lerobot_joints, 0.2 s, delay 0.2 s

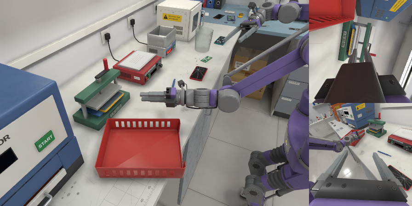R joints 15 -18 92 72 75 107, 392 -59 273, 44 82 -37, 78 -55 -31, 80. L joints 12 21 127 66 -5 43, 653 343 125, 95 29 -10, 1 29 96, 21. Torso joints 278. Camera 288 977 670, 35 -70 -62, -90 -44 0
{"right_j1.pos": 14.5, "right_j2.pos": -18.1, "right_j3.pos": 91.5, "right_j4.pos": 71.7, "right_j5.pos": 74.7, "right_j6.pos": 106.6, "right_grip.pos": 100, "left_j1.pos": 11.9, "left_j2.pos": 21.5, "left_j3.pos": 127.1, "left_j4.pos": 65.6, "left_j5.pos": -5.2, "left_j6.pos": 42.7, "left_grip.pos": 26, "t1.pos": 277.6}

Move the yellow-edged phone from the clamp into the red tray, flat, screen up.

{"right_j1.pos": 14.5, "right_j2.pos": -18.0, "right_j3.pos": 91.6, "right_j4.pos": 71.8, "right_j5.pos": 74.7, "right_j6.pos": 106.6, "right_grip.pos": 100, "left_j1.pos": 6.1, "left_j2.pos": 36.7, "left_j3.pos": 130.3, "left_j4.pos": 68.3, "left_j5.pos": -18.4, "left_j6.pos": 26.2, "left_grip.pos": 20, "t1.pos": 277.6}
